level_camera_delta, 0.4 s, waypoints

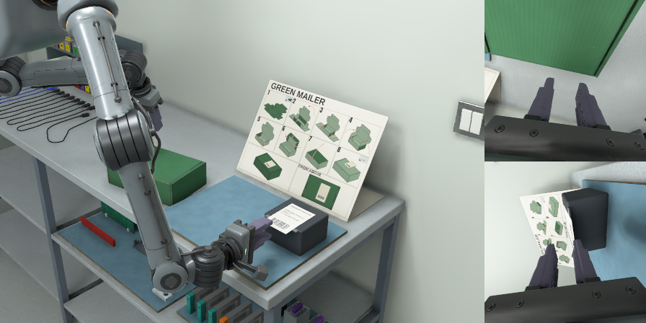R 56 747 1085, 60 10 79, -6 100 -8, 26. L -264 680 1532, 16 95 27, -86 0 50, 35. Base. Camera 1701, 0 47 89, 100 -1 0

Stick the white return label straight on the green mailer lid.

R519518526509501493500 L501500500500500500500 B500500500
